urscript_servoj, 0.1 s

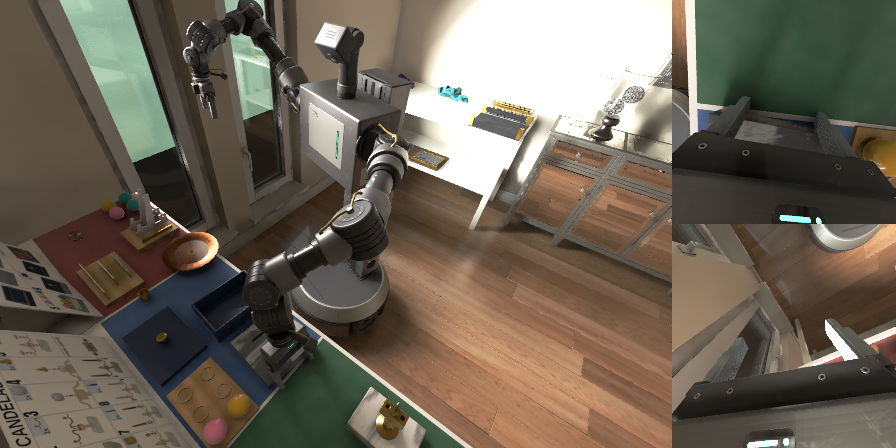R joints -10 128 13 114 -73 34 127, 380 -504 286, 0 0 -100, 0 100 0, 110. L joints 97 42 -125 70 -74 2 41, 560 526 22, -6 29 -95, 97 22 0, 90. Torso joints 643. Camera 699 838 833, -45 -59 -67, -82 57 5
servoj([-0.1701, 2.2323, 0.2265, 1.9975, -1.2764, 0.5881, 2.2218]) # right
rq_move(0) # right
servoj([1.6985, 0.7269, -2.1886, 1.2177, -1.2996, 0.0387, 0.7215]) # left
rq_move(47) # left
set_torso([0.643])

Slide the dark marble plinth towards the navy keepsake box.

servoj([-0.1729, 2.2350, 0.2269, 1.9900, -1.2771, 0.5925, 2.2167]) # right
servoj([1.7056, 0.6965, -2.2002, 1.2298, -1.2939, 0.0591, 0.7595]) # left
rq_move(46) # left
set_torso([0.641])
